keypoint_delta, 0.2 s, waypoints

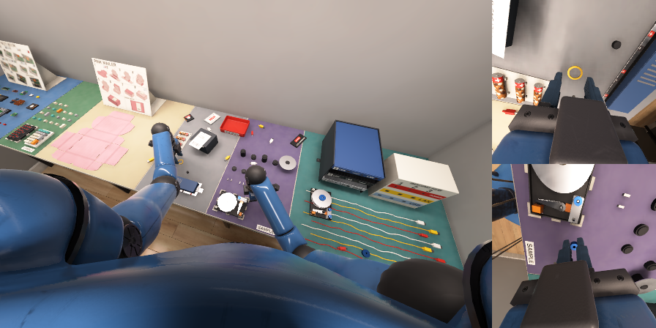R 37 754 279, 1 100 -1, -10 1 100, 14. L -391 783 526, 0 100 0, -19 0 -98, 46. Base. Camera 821, 0 85 53, 100 0 0

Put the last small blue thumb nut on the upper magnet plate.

R471510505501500506495500494 L501500499499500502500500501 B500500500
